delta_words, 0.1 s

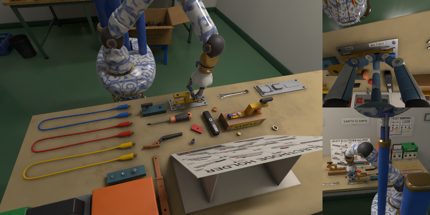R 167 536 500, -8 100 -2, 88 6 -46, 3, tips 0 -10 147, 8 5 147, -8 5 147. Base. Camera 583, 1 78 62, 100 -1 0

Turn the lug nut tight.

R down 9 ccw 5 open 1t500499501i500500500m500500500 B500500500
